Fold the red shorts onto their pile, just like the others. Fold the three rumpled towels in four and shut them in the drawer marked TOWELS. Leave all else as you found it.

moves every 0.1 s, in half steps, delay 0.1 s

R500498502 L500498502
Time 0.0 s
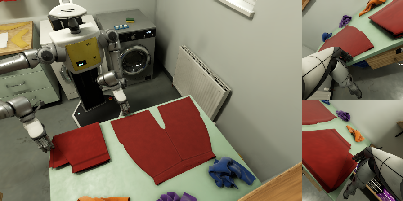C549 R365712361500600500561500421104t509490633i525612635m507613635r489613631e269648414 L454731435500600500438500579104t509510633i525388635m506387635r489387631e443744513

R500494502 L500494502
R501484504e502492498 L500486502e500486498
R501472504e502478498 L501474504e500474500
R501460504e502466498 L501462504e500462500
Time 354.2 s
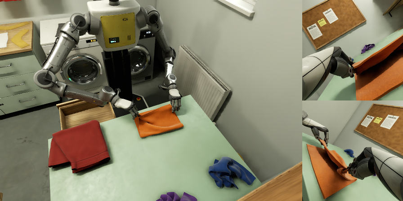C549 R483716409549584476574445461000t519551633i528558637m506547631r489551631e358658425 L548725430508576435481565574000t519448633i528440637m505459630r489449632e545702567

R500500508498466502500t505535478 L498506511t505465478
R500500508499466504500t505535478 L498504511t505465478
R497502507501466506500t505535478 L498504511t505465478
R497502505502466508500t505535478e504576552 L498504511t505465478
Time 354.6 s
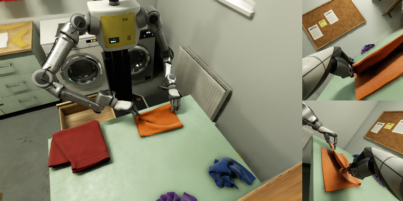C549 R483717411551585485582447478000t519551633i528558637m506547631r489551631e354663430 L548726431508575435481565573000t519448633i528440637m505459630r489449632e542704569

R497502507501466506500t505535478 L498504511500498500500t505465478
R501500506499466506500t505535478 L500502510t505465478
R501500506499466506500t505535478 L500504508t505465478
R501500506499466506500t505535478 L500504508500500498500t505465478
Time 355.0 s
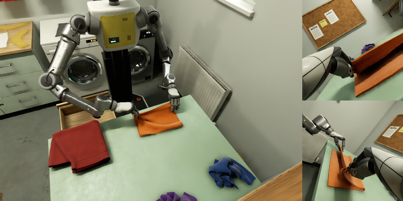C549 R482718413549587500587451502000t519551633i528558637m506547631r489551631e356674437 L548727433509575435481565573000t519448633i528440637m505459630r489449632e540704571

R501500506501466506500t505535478 L498504509t505465478
R501498506501468506500t505535478 L498500509t505465478
R499498504499472506500t505535478 L500500508t505465478
R501498504499476504500t505535478 L499500506t505465478
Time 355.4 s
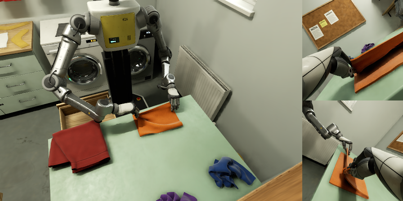C549 R482718414544589511586455523000t519551632i528558637m506547631r489551631e362674433 L547728435509575435481566573000t519448633i528440637m505459630r489449632e538705572

R501500504501480504500t505535478 L499500504t505465478
Rt505535478 Lt505465478
R498498500500496502500t505535478 Lt505465478
Rt505535478 Lt505465478
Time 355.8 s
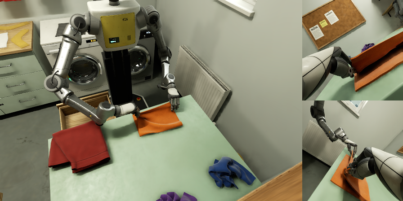C549 R483719415540590516584457534000t519551632i528558637m506547631r489551631e367672431 L547728435509575435481566573000t519448633i528440637m505459630r489449632e537705573

Rt505535478 Lt505465478
Rt505535478 Lt505465478
Rt505535478 Lt505465478
Rt505535478 Lt505465478
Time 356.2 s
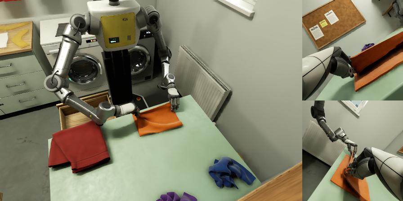C549 R482719415539590517584457534000t519551632i528558637m506547631r489551631e367672430 L547728435509575435481566573000t519448633i528440637m505459630r489449632e537705573

Rt505535478 L502500500t505465478
Rt505535478 Lt505465478
Rt505535478 Lt505465478
Rt505535478 L500498502500498500500t505465478
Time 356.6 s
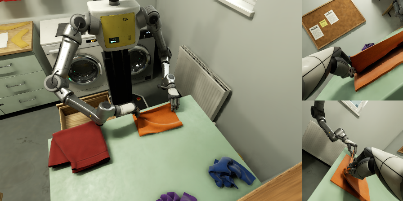C549 R482719415539590516584457534000t519551632i528558637m506547631r489551631e367672430 L548728435509575435481566573000t519448633i528440637m505459630r489449632e537705573

Rt505535478 Lt505465478
Rt505535478 Lt505465478
Rt505535478 Lt505465478
Rt505535478 Lt505465478
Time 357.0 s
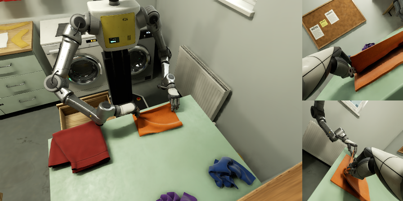C549 R482719415539590516584457534000t519551632i528558637m506547631r489551631e367672430 L548728435510575435481566573000t519448633i528440637m505459630r489449632e537705573

Rt505535478 Lt505465478
Rt504533480i490471486m499496498r500501501 Lt505465478
Rt501515491i495486494m500508502r499511502 Lt505465478
Rt496485501i499510499m501526505r499527503 Lt505465478
Rt495468502i497519499m500536505r500527500 Lt505465478
Rt494465503i496525498m501530504 Lt505465478
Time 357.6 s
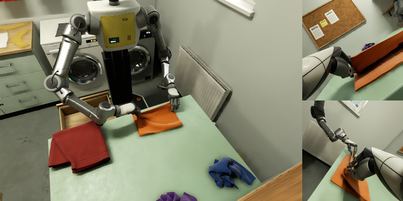C549 R482719415539590517584457534000t518547632i528563637m506560634r488568634e367672430 L548728435510575435481566573000t519448633i528440637m505459630r489449632e537705573

Rt496474501m500516500r501509498 Lt505465478
Rt499491499i499509499r500506499 Lt505465478
Rt500499500i500501500 Lt505465478
Lt505465478
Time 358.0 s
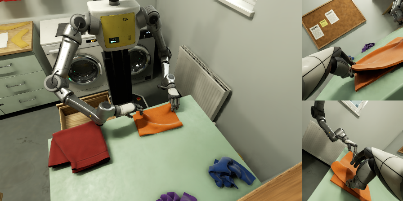C549 R482719415539590517584457534052t513516634i525585635m506583636r489582632e367672430 L548728435510575435481566573000t519448633i528440637m505459630r489449632e537705573

Rt500501500 Lt505465478
Lt505465478
Lt505465478
Lt505465478
Lt505465478
Lt505465478
Lt505465478
Lt505465478
Lt505465478
Lt505465478
Lt505465478
R499498504500502500500t500502500i500497500m500497500r500497500 Lt505465478
R498494509500508498500t501505500i500495500m500495500r500495500 Lt505465478
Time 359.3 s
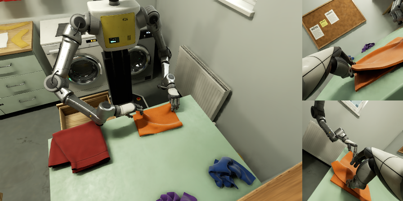C549 R482719415539590517584457534050t513518634i525584636m506584636r489584631e367672430 L548728435510575435481566573000t519448633i528440637m505459630r489449632e537705573

R494490513501514496500i500495500m500495500r500495500 Lt505465478
R491486518503522493500t501504500i500496500m500496500r500496500 Lt505465478
R488484523502526491500t500504499i500497499m500498499 Lt505465478
R489484525502530491500t500499500i500499500m500499500r500499500 Lt505465478
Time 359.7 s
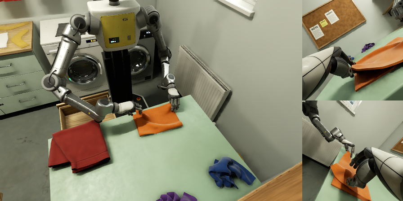C549 R482717417544589513586455524039t514523634i525578636m506578635r489579632e362673433 L548728435510575435481566573000t519448633i528440637m505459630r489449632e537705573

R489486527504534489500t500499500 Lt505465478
R489490527504534489500t500506500i500496500m500498500 Lt505465478
R489492529504534489500t500499500i501500500m501500500 Lt505465478
R489494527504534491500t500500501i500501500m500501500 Lt505465478
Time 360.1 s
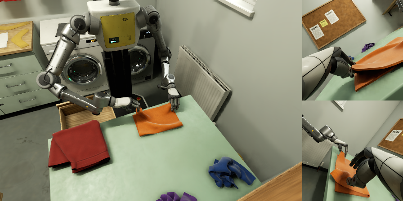C549 R480714422552586503586448502035t514525634i525576635m506577635r489578632e352674439 L548728435510575435481566573000t519448633i528440637m505459630r489449632e537705573

R493496526504534491500m500501500 Lt505465478
R495496527504532489500 Lt505465478
R495496527502532487500 Lt505465478
R493500526502534487500e507470474 Lt505465478
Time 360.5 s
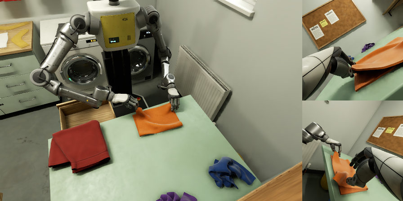C549 R478713426557582493579442480038t514523635i525578635m506578635r489578632e347666437 L548728435510575435481566573000t519448633i528440637m505459630r489449632e537705573

R491506526500534490500e508508500 Lt505465478
R496512529498532488500e507544525 Lt505465478
R498518531496532489500e510564541 Lt505465478
R502524532496534489500e516576552 Lt505465478
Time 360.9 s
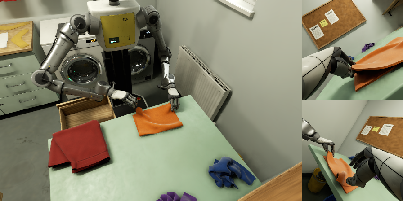C549 R477715431561577479567436462038t514523635i525578635m506578635r489578632e348666436 L548728435510575435481566573000t519448633i528440637m505459630r489449632e537705573

R504528530496534489500e522580559 Lt505465478
R507530527495534487500e527582564 Lt505465478
R509528525497534486500e531578565 Lt505465478
R510526520498532488500e534568561 Lt505465478
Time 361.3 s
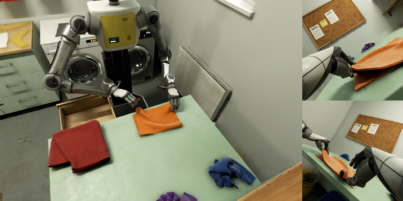C549 R478720436560570463550430449038t514523635i525578635m506578635r489578632e351682447 L548728435510575435481566573000t519448633i528440637m505459630r489449632e537705573

R512526508496526491500 Lt505465478
R520526488 Lt505465478
R525522471 Lt505465478
R524510465 Lt505465478
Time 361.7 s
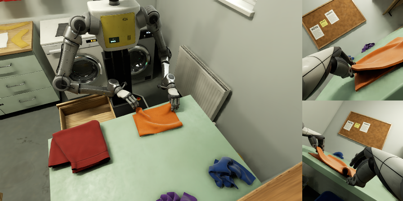C549 R480725437558566453539427444038t514523635i525578635m506578635r489578632e358692456 L548728435510575435481566573000t519448633i528440637m505459630r489449632e537705573

R521502469 Lt505465478
R516498477 Lt505465478
R511498484 Lt505465478
R505498493 Lt505465478
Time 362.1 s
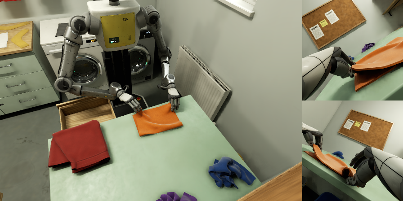C549 R485727429558567453539427444038t514523635i525578635m506578635r489578632e362693454 L548728435510575435481566573000t519448633i528440637m505459630r489449632e537705573

Lt505465478
Lt505465478
Lt505465478
R498498500t501505500i500498500m500498500r500497500 Lt505465478
R496498499t501507500i500495500m500495500r500495500 Lt505465478
R494496499t501507500r500495500 Lt505465478
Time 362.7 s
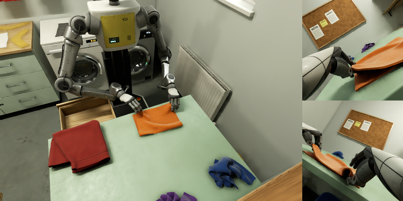C549 R486727429558567453539427444035t514526635i525577635m506577635r489577632e363692453 L548728435510575435481566573000t519448633i528440637m505459630r489449632e537705573

R492496500t501506500i500495500m500495500r500495500e496494493 Lt505465478
R491496498t501505500i500495500m500495500r500495500e496494493 Lt505465478
R491496498t501505500i500495500m500495500r500495500e495494495 Lt505465478
R491496498t501505500i500495500m500495500r500494500 Lt505465478
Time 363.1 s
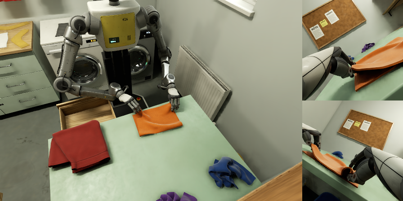C549 R484726428558567453539427444023t516532635i525571635m506571635r489571632e362691452 L548728435510575435481566573000t519448633i528440637m505459630r489449632e537705573

Rt501505500i500495500m500495500r500494500 Lt505465478
Rt501505500i500495500m500495500r500494500 Lt505465478
Rt501505500i500495500m500495500r500494500 Lt505465478
Rt501505500i500495500m500495500r500494500 Lt505465478
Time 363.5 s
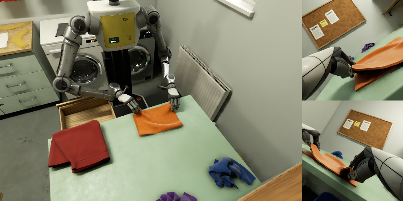C549 R483726428558567453539427444009t517539635i525564636m506564635r489563632e361691452 L548728435510575435481566573000t519448633i528440637m505459630r489449632e537705573

Rt501505500i500494500m500495500r500494500 Lt505465478
Rt501505500i500494500m500495500r500494500 Lt505465478
Rt501506500i500494500m500495500r500494500 Lt505465478
Rt501508499i500493499m500494499r500495500 Lt505465478
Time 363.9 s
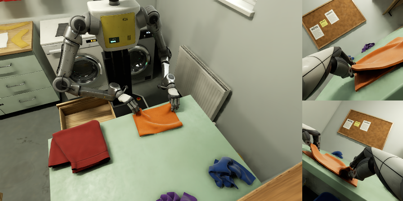C549 R483726428558567453539427444001t517542636i525559636m506560636r489556632e361691452 L548728435510575435481566573000t519448633i528440637m505459630r489449632e537705573

Rt501504499i499492498m500493499 Lt505465478
Ri499494498m500492498 Lt505465478
Rt503524492i496487495m499492496 Lt505465478
Rt505540482i495480491m499489493 Lt505465478
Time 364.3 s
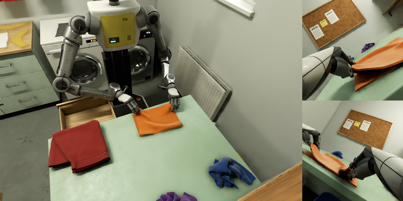C549 R483726428558567453539427444000t517540636i526556636m507557637r489552632e361691452 L548728435510575435481566573000t519448633i528440637m505459630r489449632e537705573

Rt507551473i493474487m499486491 Lt505465478
Rt507549473i494473486 Lt505465478
Rt507548473i494472486 Lt505465478
Rt507547474 Lt505465478
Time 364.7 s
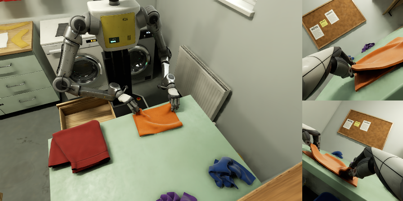C549 R483726428558567453539427444000t517544636i526557637m510558637r489552632e361691452 L548728435510575435481566573000t519448633i528440637m505459630r489449632e537705573

Rt507547474 Lt505465478
R498498502500502500500t507547474 Lt505465478
R498494498502502502500t507547474m495485492 Lt505465478
R495490495503504504500t507547474 Lt505465478
R493486487503506506500t507547473 Lt505465478
R491484485504508507500t507546474 Lt505465478
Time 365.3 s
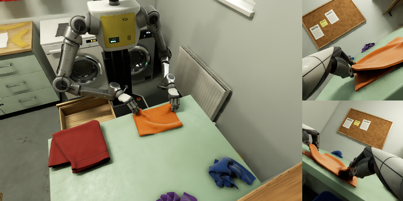C549 R483725427556568453539428443000t518546635i526558637m503556636r489552632e361691452 L548728435510575435481566573000t519448633i528440637m505459630r489449632e537705573

R491480485504508507500t507546474r500501500 Lt505465478
R491482487504508507500t507546474 Lt505465478
R494486489502506508500t507546474 Lt505465478
R495488493501504506500t507546474 Lt505465478
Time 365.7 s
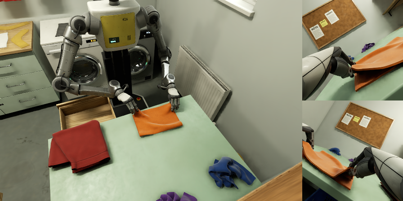C549 R481722424550572452539432439000t518546635i526558637m502555635r489550631e360690452 L548728435510575435481566573000t519448633i528440637m505459630r489449632e537705573

Rt507546474 Lt505465478
Rt507546474 Lt505465478
Rt507546474 Lt505465478
Rt507546474 Lt505465478
R500496498t506546474 L500494500t505465478
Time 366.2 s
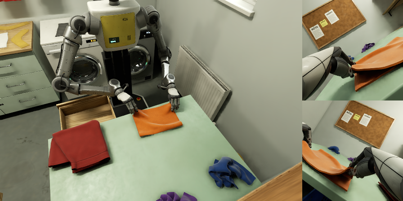C549 R480721423547573452540433437000t518546635i527558637m502555635r489550631e360690451 L548728435510575435481566573000t519448633i528440637m505459630r489449632e537705573

R502488489502502502500t506546474 L501486494502500500500t505465478
R506476478505502505500t506546474 L505474485504500501500t505465478
R512464467507502507500t507546474e515478464 L509464474507502503500t505465478e595458465
R514456457508504509500t507546474e520470455 L512456467511502504500t505465478e607446455
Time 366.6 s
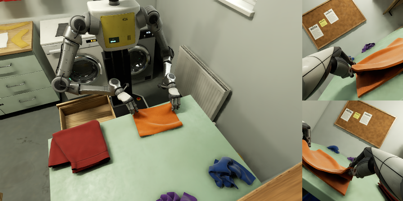C549 R481718419545576453541435435000t518546635i527558637m502555635r489550631e361689450 L549725433509577436480564574000t519448633i528440637m505459630r489449632e543703571

R516450448508504511500t506546474e525468450 L515452462513500506500t505465478e603442443
R517452444511504512500t506546474e529466450 L517452460513500506500t505465478e590442438
R519456443511504512500t506546474e533462449 L516456458513502504500t505465478
R521460441510504510500t506546474e534460453 L516460456513502504500t505465478
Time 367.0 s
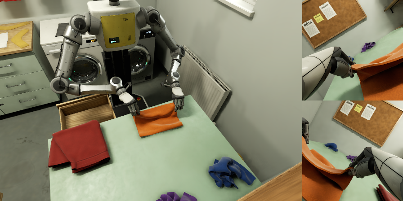C549 R484710410539581457543442431000t518546635i527558637m502555635r489550631e366683440 L551718426506581442479558579000t519448633i528440637m505459630r489449632e563692560

R523464439507502507500t506546474e530462455 L517466454511500504500t505465478
R523468439507500505500t506546474e526462458 L519468451509500502500t505465478
R522470437507500505500t506546474e525460460 L519470449509500502500t505465478
R522472435509500504500t506546474e528460464 L520470447509500502500t505465478
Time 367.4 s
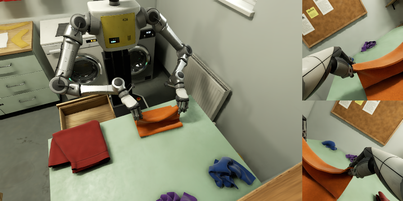C549 R489703397534586462545449427000t518546635i527558637m502555635r489550631e372675431 L555711416504586449478551583000t519448633i528440637m505459630r489449632e573682547

R523476432509500502500t506546474e530460466 L520474445509500502500t505465478
R524478434507500503500t506546474 L520478445509500502500t505465478
R524482436507500503500t506546474 L520480447507500503500t505465478
R523486442507500503500t506546474 L519484451507500503500t505465478
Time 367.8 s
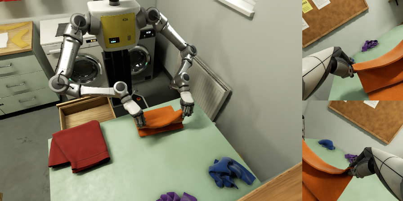C549 R495699381531589468547456424000t518546635i527558637m502555635r489550631e377667423 L560706403502589455477544587000t519448633i528440637m505459630r489449632e578674534

R517490452505500503500t506546474 L515488460507500503500t505465478
R512492465502500502500t506546474e522478486 L509492472t505465478
R505494483t506546474 L504496487t505465478
Rt506546474 Lt505465478
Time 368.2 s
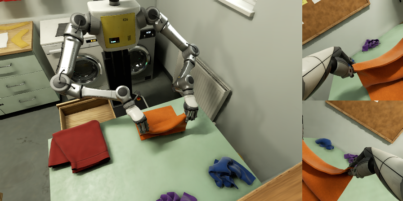C549 R499697372530591471548459422000t518546635i527558637m502555635r489550631e383661420 L563705395500591458477541588000t519448633i528440637m505459630r489449632e579669525

Rt506546474 Lt505465478
Rt506546474 Lt505465478
Rt506546474 Lt505465478
Rt506546474 Lt505465478
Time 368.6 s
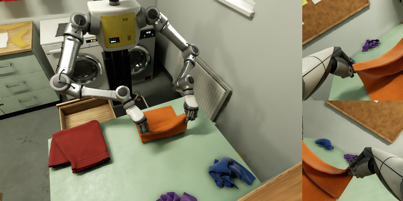C549 R499697372530591471548459422000t518546635i527558637m502555635r489550631e383661419 L563704395500591458477541588000t519448633i528440637m505459630r489449632e579669525

Rt506546474 Lt505465478
Rt506546474 Lt505465478
Rt506546474 Lt505465478
R496500509t506546474 L495498507t505465478
